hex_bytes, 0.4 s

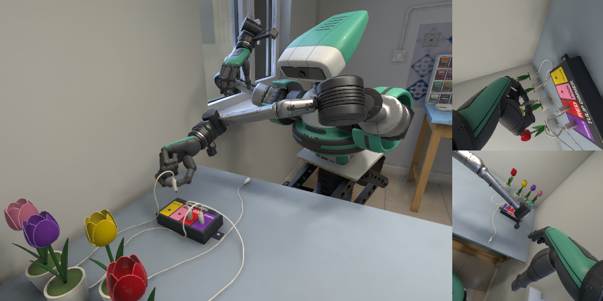R 39 124 853, 0 100 0, -65 0 -76, 96, tips 15 -12 123, 21 106 124, 4 106 125, -13 107 122, -28 104 102. L -147 296 497, 1 49 -87, 100 -1 1, 1, tips 18 -35 106, 19 -57 107, 7 -45 63, -10 -43 56, -22 -42 51. Base. Camera 420, -2 38 92, 100 6 0

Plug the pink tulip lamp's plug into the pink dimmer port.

8008008008008008000008008008008008008008008008008008008008008008008C881384F8027D57FAFFF800800800800800800800800800800800800800800800800800800
